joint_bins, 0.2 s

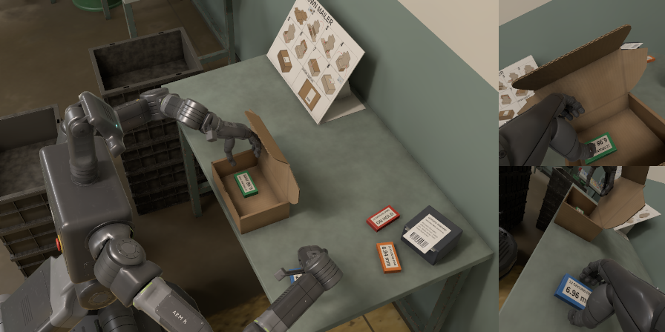R joints 65 63 -51 88 105 -74 -54, 510 -317 22, 0 2 -100, 32 95 2, 62, tips 15 8 124, 21 85 125, 4 85 125, -12 86 122, -27 88 109. L joints 75 30 -52 123 43 -97 72, 494 48 142, 11 -26 -96, -99 3 -12, 60, tips 15 -9 125, 21 -84 125, 4 -84 125, -13 -85 122, -27 -87 109. Torso joints 189. Base. Camera 72 -1005 1415, 25 60 -76, 91 -41 -3

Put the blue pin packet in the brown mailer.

126 128 128 127 128 130 127 166 128 128 128 128 128 128 128 128 128 128 128 128 128 128 128 128 128 128 128 128 128 128 159 128 128 128 128 128 128 128 128 128 128 128 128 128 128 128 128 128 128 128
